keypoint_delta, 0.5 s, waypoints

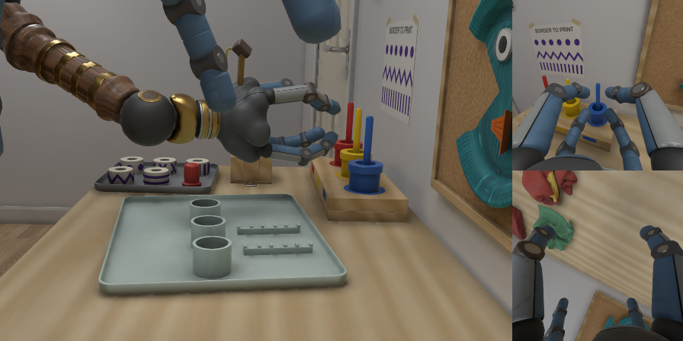R -71 26 297, 28 93 -24, 41 11 90, 195, tips 0 -110 179, 109 0 179, 0 109 179, -109 0 179. L 111 134 905, 95 4 32, 25 -71 -66, 46, tips 0 33 179, 33 0 179, 0 -33 179, -33 0 179. Base. Camera 296, 1 24 97, 100 -2 0

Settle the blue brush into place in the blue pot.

R500500500t500500500i500500500m500500500r500500500 L485465495500497497497503503t500502500i502500500m500498500r498500500 B500500500
